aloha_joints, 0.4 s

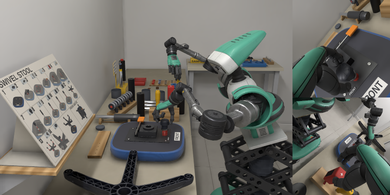R joints 131 74 -82 96 137 -107 -65, 440 -306 278, -1 -2 -100, -26 97 -2, 41, tips 15 19 125, 24 74 125, 6 75 126, -10 40 66, -22 39 60. L joints 113 55 -81 131 68 -73 57, 498 76 145, 2 -3 -100, -92 38 -3, 57, tips 15 -11 124, 23 -83 125, 6 -83 125, -10 -40 66, -21 -39 59. Torso joints 93. Base. Camera 430 1556 777, 10 -94 -32, -99 -10 -2
[1.979, 0.967, -1.422, 2.282, 1.186, -1.282, 0.986, 0.59, 0.015, -0.011, 0.124, 0.023, -0.083, 0.125, 0.006, -0.083, 0.125, -0.010, -0.040, 0.066, -0.021, -0.039, 0.059, 2.286, 1.287, -1.423, 1.674, 2.389, -1.867, -1.138, 0.42, 0.015, 0.019, 0.125, 0.024, 0.074, 0.125, 0.006, 0.075, 0.126, -0.010, 0.040, 0.066, -0.022, 0.039, 0.060, 0.093, 0.000, 0.000, 0.000]

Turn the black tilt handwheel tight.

[1.978, 0.967, -1.420, 2.283, 1.188, -1.284, 0.985, 0.53, 0.015, -0.015, 0.124, 0.023, -0.079, 0.125, 0.006, -0.080, 0.125, -0.010, -0.039, 0.065, -0.021, -0.039, 0.059, 2.286, 1.287, -1.422, 1.674, 2.389, -1.867, -1.138, 0.42, 0.015, 0.019, 0.125, 0.024, 0.074, 0.125, 0.006, 0.075, 0.126, -0.010, 0.040, 0.066, -0.021, 0.039, 0.060, 0.093, 0.000, 0.000, 0.000]
